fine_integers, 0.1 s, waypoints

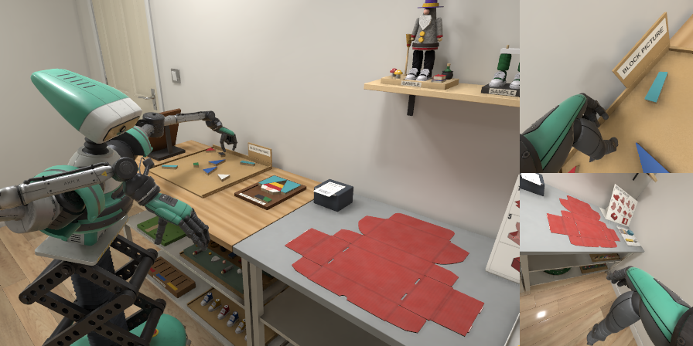R 407 -292 223, -1 0 -100, 100 0 -1, 96, tips 15 -12 123, 21 106 124, 4 106 125, -13 107 122, -28 104 102. L 364 827 66, -2 1 -100, -83 -56 2, 23, tips 15 -20 124, 15 -74 125, 7 -43 74, -10 -40 66, -22 -39 59. Base. Camera 658 -1051 725, -6 92 -39, 100 6 -3
40659,-29230,22345,-22165,-22175,15,9600,1493,-1202,12307,2112,10564,12424,394,10632,12533,-1255,10668,12163,-2816,10435,10223,36382,82664,6610,27723,-14652,-392,2317,1525,-2032,12412,1540,-7381,12536,651,-4316,7370,-980,-4007,6622,-2153,-3944,5948,0,0,0

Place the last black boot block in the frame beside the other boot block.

40358,-28986,22551,-22209,-22214,1,9600,1492,-1200,12307,2112,10562,12425,393,10631,12533,-1256,10665,12164,-2816,10434,10224,36127,82880,6493,27763,-14544,-299,2320,1537,-2066,12413,1541,-7387,12534,572,-4290,7363,-987,-3983,6603,-2100,-3954,5897,-5697,4462,-171
